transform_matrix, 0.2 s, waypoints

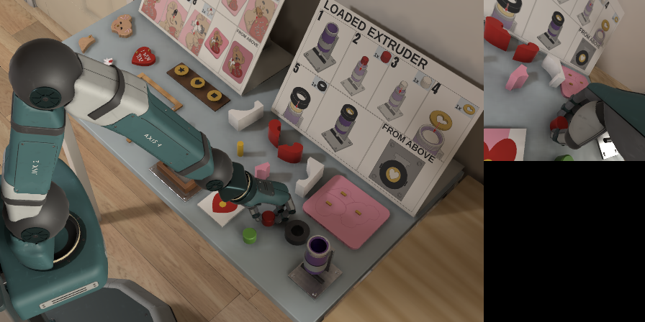R 481 -105 22, 0 0 -100, 96 -28 0, 22, tips 15 28 124, 21 65 125, 4 65 125. Base. Camera 123 -709 1140, 26 54 -80, 90 -43 1
matrix: 0.277 0.961 -0.002 0.481 0.961 -0.277 0.001 -0.105 0.001 -0.002 -1.000 0.022; gripper: 0.022; thumb: 0.015 0.028 0.124; index: 0.021 0.065 0.125; middle: 0.004 0.065 0.125
base: 0.000 0.000 0.000

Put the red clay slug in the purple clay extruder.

matrix: 0.277 0.961 -0.001 0.482 0.961 -0.277 0.002 -0.105 0.001 -0.002 -1.000 0.039; gripper: 0.007; thumb: 0.016 0.040 0.122; index: 0.020 0.057 0.123; middle: 0.004 0.061 0.124
